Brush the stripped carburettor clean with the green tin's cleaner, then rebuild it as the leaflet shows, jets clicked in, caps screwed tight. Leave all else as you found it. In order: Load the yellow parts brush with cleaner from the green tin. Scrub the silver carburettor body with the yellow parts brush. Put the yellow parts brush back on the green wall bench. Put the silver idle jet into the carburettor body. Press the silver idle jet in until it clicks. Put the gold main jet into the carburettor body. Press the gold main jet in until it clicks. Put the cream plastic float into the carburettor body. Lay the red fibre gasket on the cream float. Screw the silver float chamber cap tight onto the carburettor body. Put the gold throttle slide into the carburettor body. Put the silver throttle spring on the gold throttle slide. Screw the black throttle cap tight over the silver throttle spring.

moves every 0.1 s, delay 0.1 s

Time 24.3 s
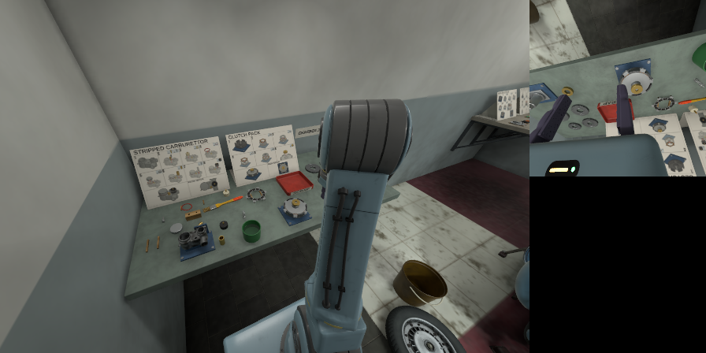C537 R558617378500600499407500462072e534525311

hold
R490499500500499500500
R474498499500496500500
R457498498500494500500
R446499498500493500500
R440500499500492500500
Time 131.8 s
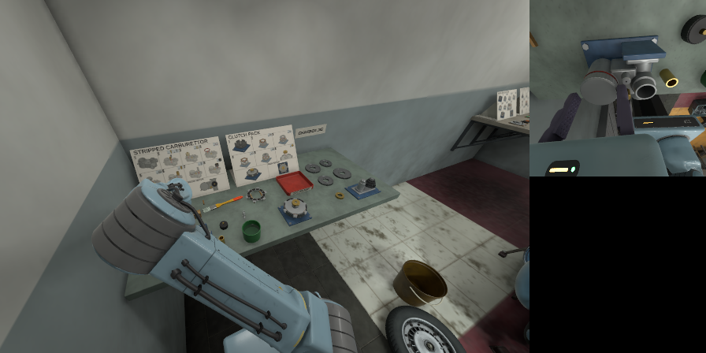C537 R431646359500600500586500551056e460552295

R515476502500494500483
R536480508500487501500
R553496512500480500500
R556515512500479500500
R548530509499481500500
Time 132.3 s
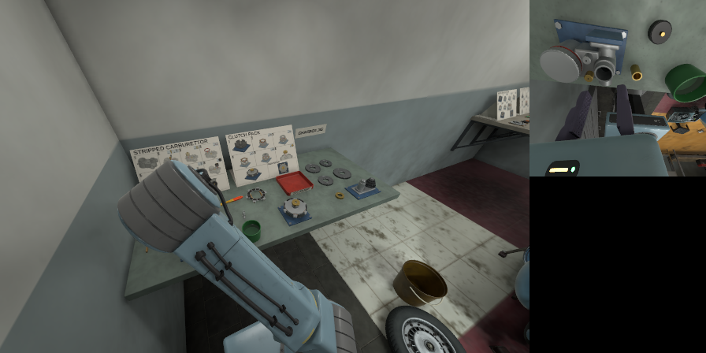C537 R449640362500600500571500570039e471543297

R531534507500488500500
R516529503500494500500
R505517500
hold
hold
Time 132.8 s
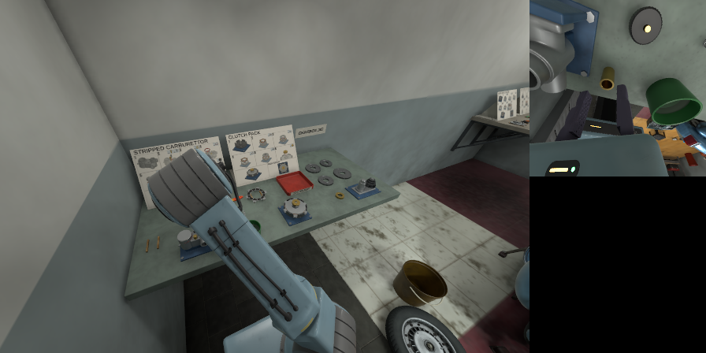C537 R461654364500600500559500581039e474545308

hold
R499507498500501500492
R499513497
R499514497
R499510498
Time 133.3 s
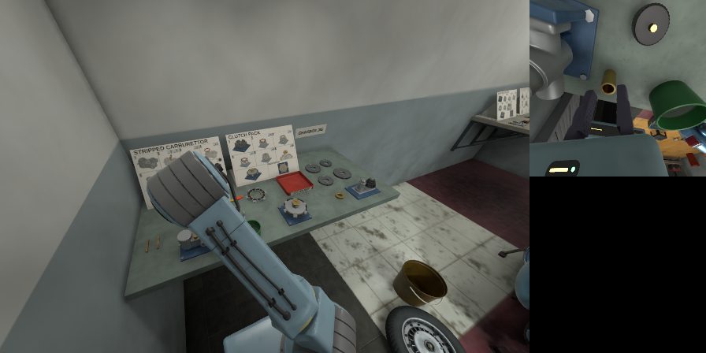C537 R460658363500600500560500580031e472547309

R499506499
R499503499
hold
hold
R500500500500500500469
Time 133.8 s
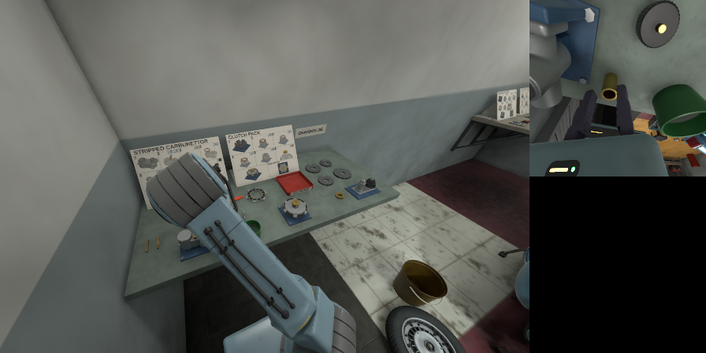C537 R460660363500600500560500580031e471547310

hold
hold
hold
hold
hold
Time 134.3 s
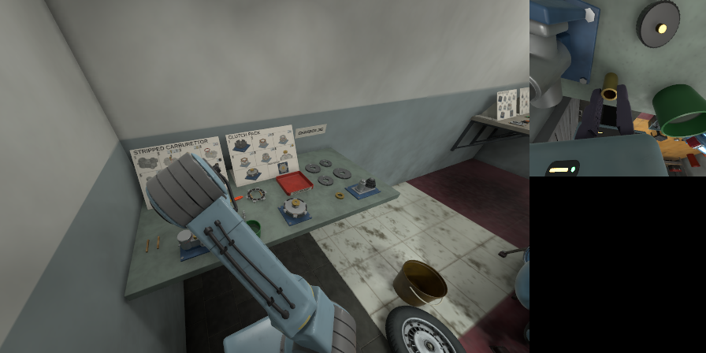C537 R460660363500600500560500580021e471547309

hold
hold
R497485500
R494468500500499500500
R486453499501497500500
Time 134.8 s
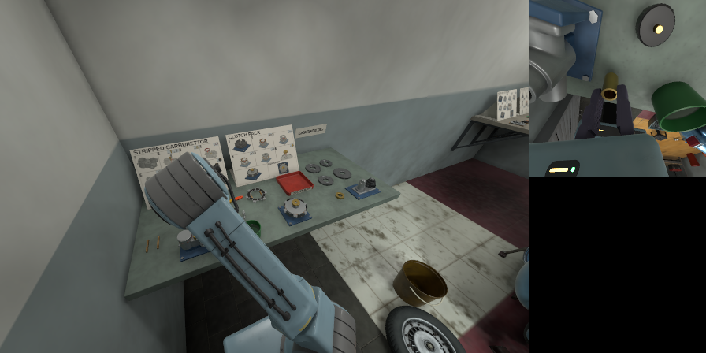C537 R459655363500600500560500580021e472546308

R476445500501496500500
R466447501500495499500
R463459502500495499500
R471488501500496500500
R484514500500497500500
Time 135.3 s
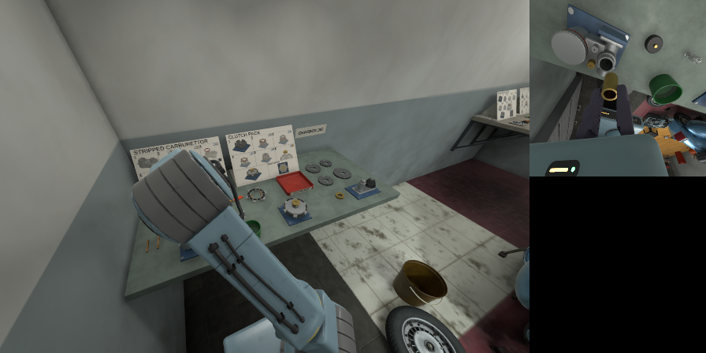C537 R443631363500600500552500585021e475541299

R493516501
R498506500
hold
hold
hold
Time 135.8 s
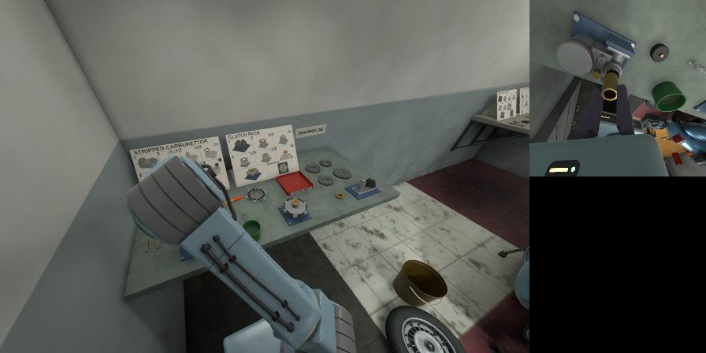C537 R441636363500600500551500586021e472543300

R501501500499500500500
R501503501
R501505501499500500500
R501505500
R501504500
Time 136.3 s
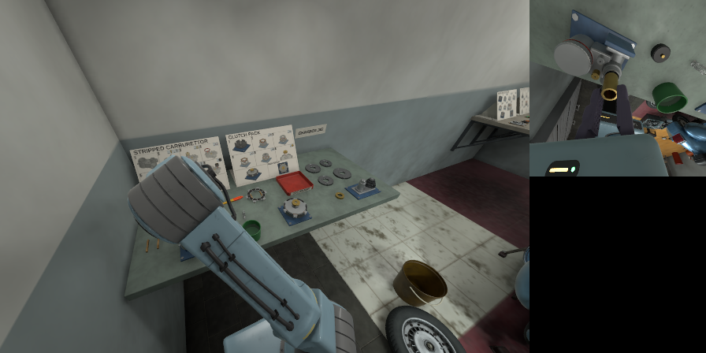C537 R441637364500600499551501586021e472543301

R500503500
R500504500
R500505500
R500505500
R500505500
